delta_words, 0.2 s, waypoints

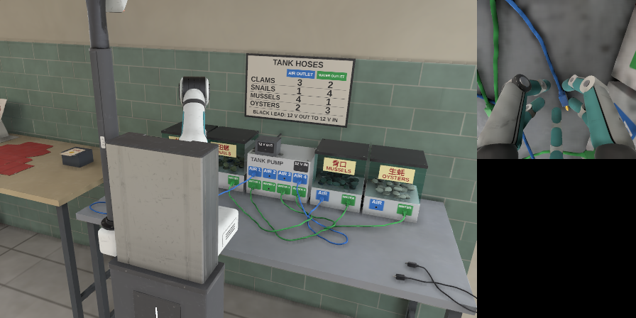R -169 721 1599, 0 100 0, 95 0 31, 43, tips 0 -29 147, 27 -9 147, 17 24 147, -17 24 147, -28 -9 147. Base. Camera 751, 1 34 94, 100 -2 0

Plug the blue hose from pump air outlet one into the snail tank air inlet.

R down 14 away 3 tipaway 0 close 14t500504498i493502497m496495498r503495498l507503497 B500500500
